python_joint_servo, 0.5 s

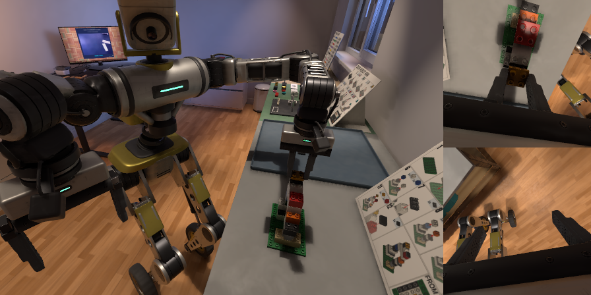R joints -11 116 18 123 115 -81 37, 332 -327 225, 0 0 -100, 0 -100 0, 110. L joints 98 33 -93 95 97 -91 0, 461 125 173, 0 0 -100, -88 -48 0, 31. Torso joints 328. Base. Camera 641 -339 520, -60 61 -51, 71 70 1
right.servo_j([-0.187, 2.027, 0.306, 2.147, 2.001, -1.407, 0.654])
right.gripper.move(0.110)
left.servo_j([1.707, 0.581, -1.623, 1.660, 1.688, -1.583, 0.004])
left.gripper.move(0.031)
torso.move(0.328)
base.move(0.000, 0.000, 0.000)

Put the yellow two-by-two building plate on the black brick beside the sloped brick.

left.servo_j([1.690, 0.582, -1.629, 1.664, 1.672, -1.569, 0.006])
left.gripper.move(0.020)
